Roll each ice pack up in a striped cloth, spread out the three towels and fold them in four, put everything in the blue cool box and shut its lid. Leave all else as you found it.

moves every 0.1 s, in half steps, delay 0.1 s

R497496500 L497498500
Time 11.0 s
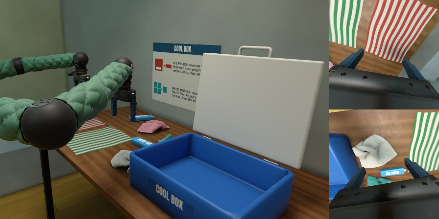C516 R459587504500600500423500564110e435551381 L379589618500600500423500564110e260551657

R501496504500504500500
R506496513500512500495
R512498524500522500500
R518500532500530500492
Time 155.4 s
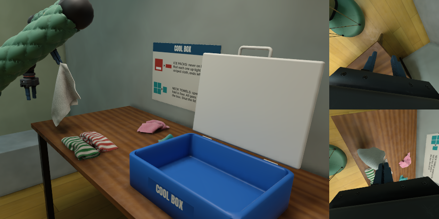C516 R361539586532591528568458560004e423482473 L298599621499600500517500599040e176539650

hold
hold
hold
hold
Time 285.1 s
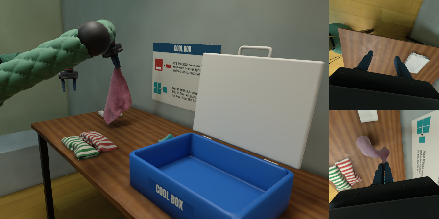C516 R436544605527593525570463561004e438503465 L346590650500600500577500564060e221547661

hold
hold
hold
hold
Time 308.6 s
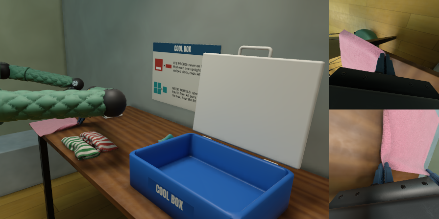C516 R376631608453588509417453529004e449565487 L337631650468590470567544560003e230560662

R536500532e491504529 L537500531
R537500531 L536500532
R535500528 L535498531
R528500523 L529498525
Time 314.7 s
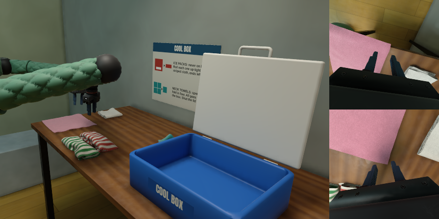C516 R393616612493599512537492592039e443531491 L354616662492599494573510567037e233552661

R494496500490536498500 L493496485506500495500
R494496500490536498500 L491496484506500495500
R494498500489534496500 L490496482505500493500
R494498500489534496500 L490496482505500493500
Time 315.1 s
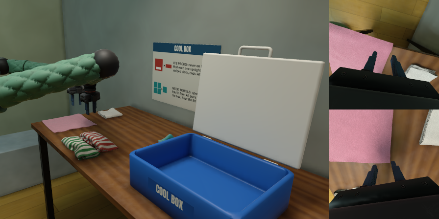C516 R391616612498600505560497580039e440527496 L353616659497600497574504567040e229552662

R494498500492528497500e485494532 L491496484505500496500
R497496500496520498500 L494496487503500497500
R499496498497512500500
hold
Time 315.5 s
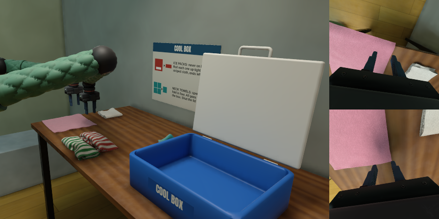C516 R391616613500600500574500567039e437524500 L351616656500600500574500567040e225552662

hold
hold
R499496498
hold
hold
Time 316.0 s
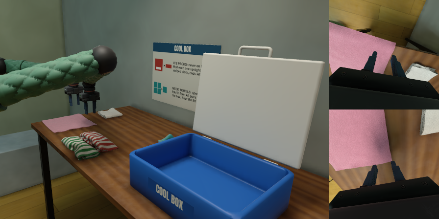C516 R391616613500600499575500567039e437524501 L351616657500600500574500567040e225552662

R499496496
hold
hold
hold
R500508497 L501506502500502500500e518504500
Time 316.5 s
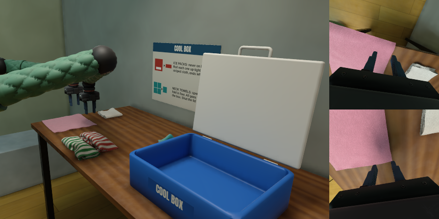C516 R390616613500600500574500567039e437524500 L351616657500600500574500567040e225552662

R502518496 L504518505
R505530493500502500500 L507528508502504499500
R508536493500504500500e503522513 L508534509502506499500
R505538493501506502500 L505536506500506500500
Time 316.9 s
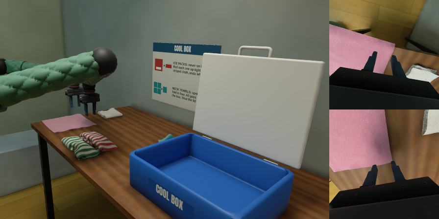C516 R391620612500600500575500566039e437526501 L352620658500600500575500566040e226553662

R502532496 L504532505500504500500
R500528494502502499500 L501530502
R500526497 L502526499
R500522497 L500520497
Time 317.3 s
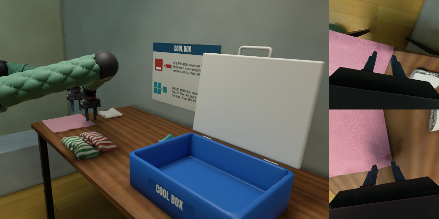C516 R392628612500600500577500564039e438529502 L353628660500600500577500564040e227557662

R500520497 L500518497
R500514497 L500514497
R500508497 L500508497
R500502497
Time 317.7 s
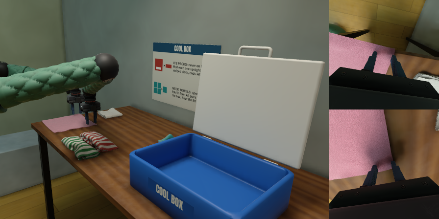C516 R391632612500600500577500564039e438531503 L353632659500600500577500564040e227559662

hold
hold
hold
L500498497
hold
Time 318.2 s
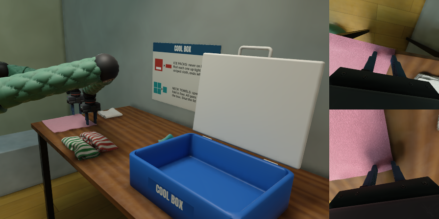C516 R391633612500600500577500564039e439532503 L353633659500600500577500564040e227559662

R502498499
hold
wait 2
R500498497 L499498496
R500500497 L499502496
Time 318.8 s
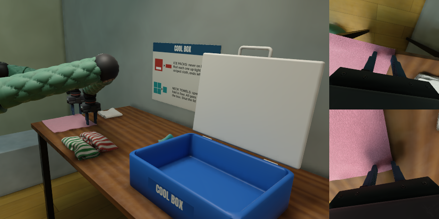C516 R392633612500600500577500564039e439532503 L353633659500600500577500564040e227559662

R500504497 L500504497
R500504497 L502502499
R500504497 L500502497500500500497
R500502497 L500502497
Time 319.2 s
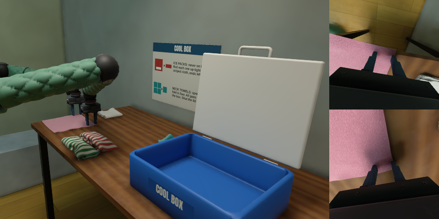C516 R392634612500600500577500564039e439532503 L353634659500600500577500564040e227560662

R500504497 L500504497
hold
hold
hold
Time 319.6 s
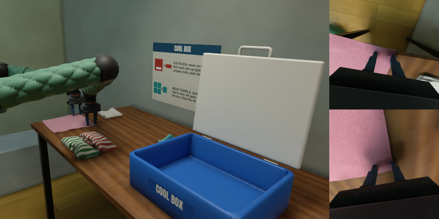C516 R392634612500600500577500564039e439533503 L353634659500600500577500564037e227560662

hold
L500504497500500500503
R499504496500500500493 L500502497500500500496
R498504494 L497502497
R496504493500500500490 L495502494500500500490
R496502493
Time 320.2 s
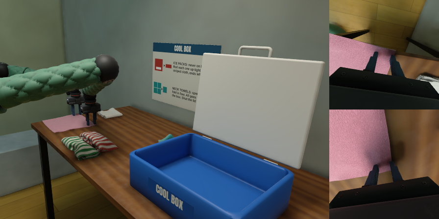C516 R391634611500600500577500564030e439533503 L353634659500600500577500564030e227560662

R496502493500500500493 L496504493500500500492
R495504494 L495502491
R496504495500500500496 L493502492501500502497
R495502494 L495502494
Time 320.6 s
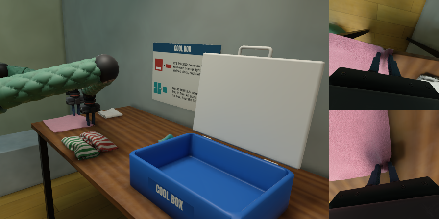C516 R391634611500600500577500564019e439532503 L352634658500600500577500564019e226560662

R496504493500500500494 L495502494500500500494
R496504493 L495504494
R496502493500500500497 L495504494500502500497
R493502492 L493502492
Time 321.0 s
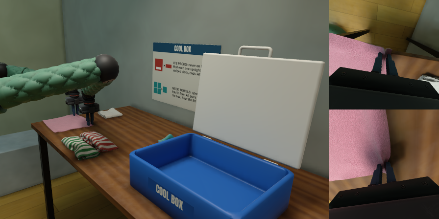C516 R390634610500600500577500564010e439532503 L351634658500600500577499564010e226560662

R495504494500500500497 L493502492500500500497
R495504494 L495504494
R496504493 L495504494
R495504491 L495504494
